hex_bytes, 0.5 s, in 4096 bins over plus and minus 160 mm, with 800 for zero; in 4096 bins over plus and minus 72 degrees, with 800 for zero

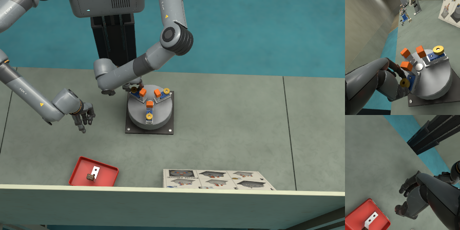R -281 1433 565, 16 85 -50, 14 48 87, 33, tips 16 22 123, 26 72 125, 6 72 124, -13 41 66. L -99 1489 763, 0 100 0, -95 1 -31, 10, tips 16 -29 123, 25 -67 125, 6 -45 64, -14 -43 57. Camera 1641, 4 92 40, 100 -5 0

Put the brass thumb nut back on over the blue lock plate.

8018007FF800800800A808008008008008008008008008008008008007E68147EE804806436D867D48B182880F733834800800800800800800
